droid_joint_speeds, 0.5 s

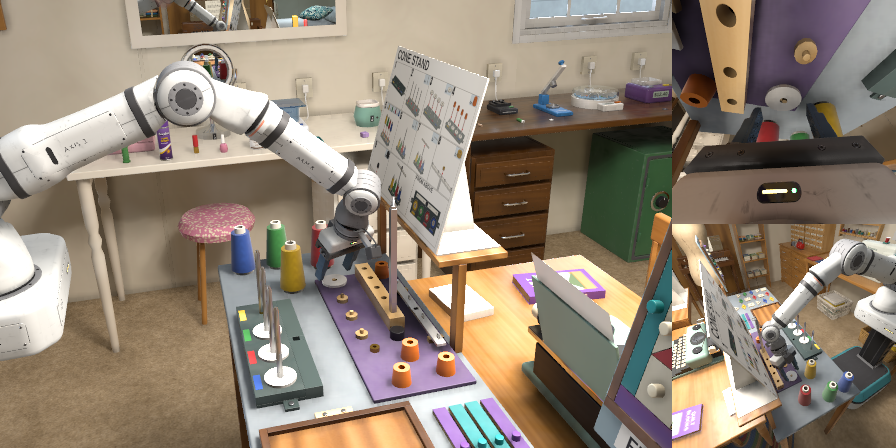R joints 5 63 68 27 64 50, 703 34 47, -15 42 -90, -94 -34 0, 63. Torso joints 504. Camera 355 -1150 671, 26 88 -39, 95 -30 -3

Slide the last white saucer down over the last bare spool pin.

[0.00, 0.04, -0.01, 0.00, -0.04, 0.00, 0.43, 0.000]
